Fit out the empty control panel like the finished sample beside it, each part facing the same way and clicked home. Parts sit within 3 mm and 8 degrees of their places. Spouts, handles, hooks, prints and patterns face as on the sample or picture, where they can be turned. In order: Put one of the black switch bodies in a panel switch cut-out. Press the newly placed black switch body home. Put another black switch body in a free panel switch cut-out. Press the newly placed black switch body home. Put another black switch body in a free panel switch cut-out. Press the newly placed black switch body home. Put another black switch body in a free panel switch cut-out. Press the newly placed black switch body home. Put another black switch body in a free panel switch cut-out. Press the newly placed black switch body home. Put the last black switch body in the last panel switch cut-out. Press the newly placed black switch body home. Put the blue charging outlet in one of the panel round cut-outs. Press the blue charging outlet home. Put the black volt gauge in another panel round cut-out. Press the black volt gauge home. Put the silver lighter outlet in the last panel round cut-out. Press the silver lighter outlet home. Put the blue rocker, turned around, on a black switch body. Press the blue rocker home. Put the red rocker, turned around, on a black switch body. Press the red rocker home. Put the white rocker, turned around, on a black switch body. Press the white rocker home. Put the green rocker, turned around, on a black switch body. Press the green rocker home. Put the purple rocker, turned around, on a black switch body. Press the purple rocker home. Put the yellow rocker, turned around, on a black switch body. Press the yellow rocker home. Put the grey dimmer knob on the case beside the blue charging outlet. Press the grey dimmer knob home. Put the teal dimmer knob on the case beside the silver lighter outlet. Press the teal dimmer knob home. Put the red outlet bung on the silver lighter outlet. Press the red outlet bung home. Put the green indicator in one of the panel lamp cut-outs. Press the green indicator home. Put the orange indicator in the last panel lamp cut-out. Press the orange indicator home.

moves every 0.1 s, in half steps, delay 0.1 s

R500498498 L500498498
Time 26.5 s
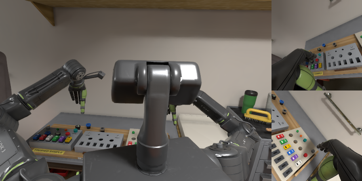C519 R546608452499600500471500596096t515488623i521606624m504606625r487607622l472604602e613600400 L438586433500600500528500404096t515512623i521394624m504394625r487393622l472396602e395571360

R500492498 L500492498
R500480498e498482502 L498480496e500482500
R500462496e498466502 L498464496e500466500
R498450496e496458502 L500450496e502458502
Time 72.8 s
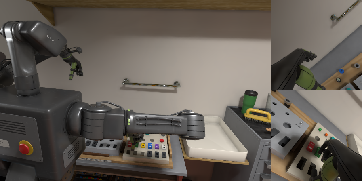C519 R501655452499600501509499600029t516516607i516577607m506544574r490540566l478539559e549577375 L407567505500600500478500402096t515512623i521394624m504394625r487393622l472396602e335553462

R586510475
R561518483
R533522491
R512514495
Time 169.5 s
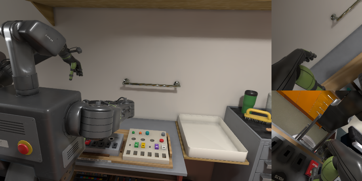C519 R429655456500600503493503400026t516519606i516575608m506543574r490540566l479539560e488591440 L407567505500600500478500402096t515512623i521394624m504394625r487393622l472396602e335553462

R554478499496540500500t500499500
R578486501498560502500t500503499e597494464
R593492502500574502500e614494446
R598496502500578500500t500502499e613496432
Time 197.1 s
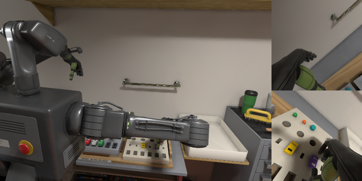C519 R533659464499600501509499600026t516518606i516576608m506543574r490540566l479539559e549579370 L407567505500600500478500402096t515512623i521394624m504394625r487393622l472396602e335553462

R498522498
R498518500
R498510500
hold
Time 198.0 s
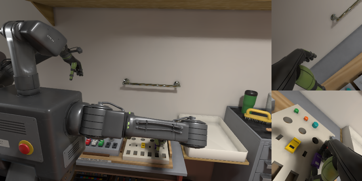C519 R533664464499600501510499600023t516520606i516573608m506543574r490540566l479539559e549581372 L407567505500600500478500402096t515512623i521394624m504394625r487393622l472396602e335553462

Rt500499500i500499499
Rt500501499i500497498m500500499r500500499l500500499
Rt501505499i501494498m500500497r500500497l501500497
Rt501506499i501494498
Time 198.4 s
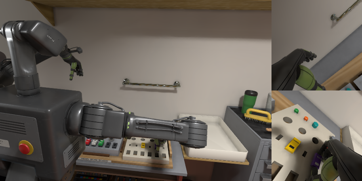C519 R533664464499600501510499600022t516520606i517571607m506543573r490540565l479539559e549581372 L407567505500600500478500402096t515512623i521394624m504394625r487393622l472396602e335553462

Rt500506499i501493498m500500497r500500497l501501497
Rt500507498i501493498m500500497r500500497l501500497
Rm500500497r500500497l500500498
Rm500500497r500500497l500500498
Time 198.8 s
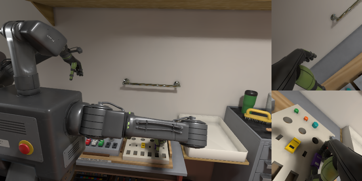C519 R533664464499600501510499600021t517522606i517571607m506544569r490540561l479539555e549581372 L407567505500600500478500402096t515512623i521394624m504394625r487393622l472396602e335553462

R498494498
R498490498m500500497r500501497l500501498
R498484498
R496478498i501492498m500500497l500501498
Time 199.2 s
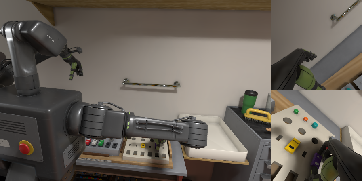C519 R533663464499600501510499600021t517522606i517571608m506544566r490540558l479540553e549581372 L407567505500600500478500402096t515512623i521394624m504394625r487393622l472396602e335553462

R492466499500496500500m500501498r499501499l500501499
R484450499500484500500
R470450499500466500500
R453466496500444500500m500501499r500501499l500501499
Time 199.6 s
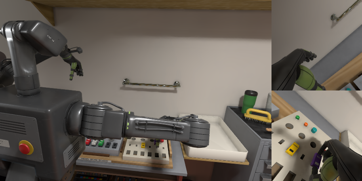C519 R531655464499600501501499600021t516522606i517571608m506544563r490541557l478541551e549578370 L407567505500600500478500402096t515512623i521394624m504394625r487393622l472396602e335553462

R444484497500430500500e500494520
R440492499500426500500
R436496499500424500500
R435498495500422500500
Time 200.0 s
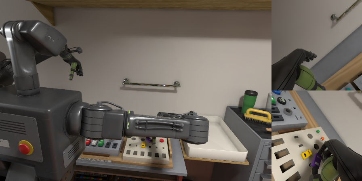C519 R519652463499600500452499588022t516522606i517571608m506545563r490542556l478542551e549577372 L407567505500600500478500402096t515512623i521394624m504394625r487393622l472396602e335553462

R433498496500422500500
R433498496500420500500
R433498496500420500500e484516568
R434498498500422500500
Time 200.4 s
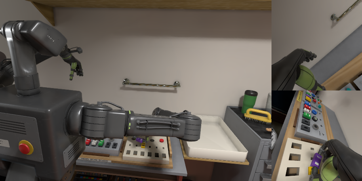C519 R505652462499600500411499545022t516522606i517571608m506545562r490542556l478542551e547581382 L407567505500600500478500402096t515512623i521394624m504394625r487393622l472396602e335553462

R434498498500422498500
R435498495500422498500
R435496495500422500500
R435498495500422500500e455508582
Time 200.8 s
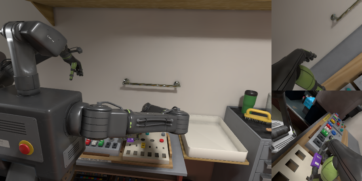C519 R491652461500600500401500487021t516522606i517571608m506545562r490542556l478542551e541584398 L407567505500600500478500402096t515512623i521394624m504394625r487393622l472396602e335553462

R433498496500422500500e449504583
R433498496498422500500e442506579
R435498493498422498500e436506578
R435498493500422498500e434506570
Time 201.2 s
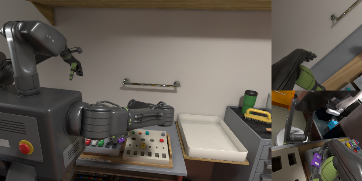C519 R477652460500600500426500433021t516522606i517571608m506545562r490542556l478542551e531586415 L407567505500600500478500402096t515512623i521394624m504394625r487393622l472396602e335553462

R435498493500424500500e431502564
R439500493500428500500e431500558
R449502494500438500500e436502548
R464506497500456500500e451504532
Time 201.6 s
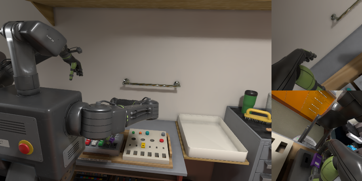C519 R464652459500600500473500404021t516522606i517571608m506545562r490542556l478542551e516586429 L407567505500600500478500402096t515512623i521394624m504394625r487393622l472396602e335553462

R480508498500474498500
R492504497500488500500
hold
hold
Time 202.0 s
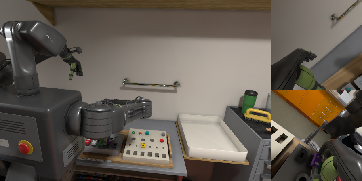C519 R459654459500600500491500400021t516522606i517571608m506545562r490542556l478542551e509587433 L407567505500600500478500402096t515512623i521394624m504394625r487393622l472396602e335553462

hold
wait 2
R502498496
R504498496
hold
